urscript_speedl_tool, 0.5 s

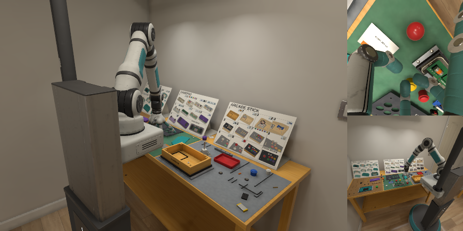R -102 539 1228, -1 100 0, -51 0 86, 24, tips 0 -20 130, 107 -35 134, 12 17 131, -12 16 131, -111 -36 131. Base. Camera 1465, 0 31 95, 100 -1 0

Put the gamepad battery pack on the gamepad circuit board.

speedl(in_tool([-0.099, -0.224, -0.014, 0.00, 0.00, 0.54]), a=5)
rq_move(206)
set_thumb([0.000, -0.007, 0.003])
set_index([0.002, 0.000, -0.002])
set_middle([0.004, 0.006, 0.004])
set_ring([-0.004, 0.004, 0.004])
set_little([-0.006, -0.002, -0.005])
set_base([0.000, 0.000, 0.000])
